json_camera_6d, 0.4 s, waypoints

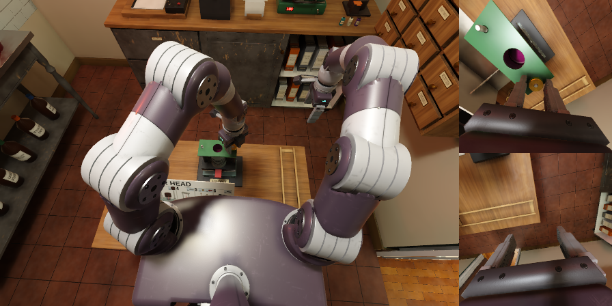R 312 -166 781, 0 45 89, 5 -89 45, 83. L 14 -23 770, 1 45 89, 80 -54 27, 36. Base. Head 3 63. Camera 934, 0 -45 -89
{"right": {"position": [0.312, -0.166, 0.781], "rotation": [-0.999, -0.043, 0.019, 0.047, -0.891, 0.452], "gripper": 0.083}, "left": {"position": [0.014, -0.023, 0.770], "rotation": [-0.599, -0.710, 0.370, 0.801, -0.537, 0.265], "gripper": 0.036}, "base": [0.000, 0.000, 0.000], "head": [0.051, 1.099]}

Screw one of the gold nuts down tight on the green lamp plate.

{"right": {"position": [0.313, -0.166, 0.781], "rotation": [-0.999, -0.043, 0.019, 0.047, -0.891, 0.452], "gripper": 0.083}, "left": {"position": [0.014, -0.024, 0.770], "rotation": [-1.000, -0.017, 0.018, 0.023, -0.893, 0.449], "gripper": 0.036}, "base": [0.000, 0.000, 0.000], "head": [0.050, 1.097]}
